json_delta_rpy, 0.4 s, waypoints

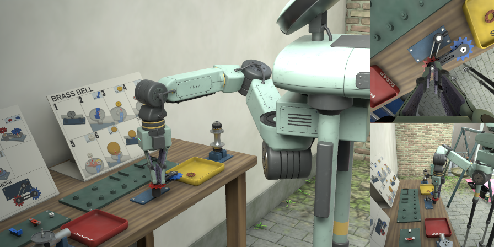R 592 21 79, 0 -1 -100, -70 -72 1, 6. Camera -90 1233 675, 41 -86 -30, -91 -42 -4

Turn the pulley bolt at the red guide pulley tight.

{"arm": {"position": {"x": 1.2, "y": 1.4, "z": 0.0}, "rotation": {"roll": 0.0, "pitch": 0.0, "yaw": -18.0}, "grip": 0.00}}
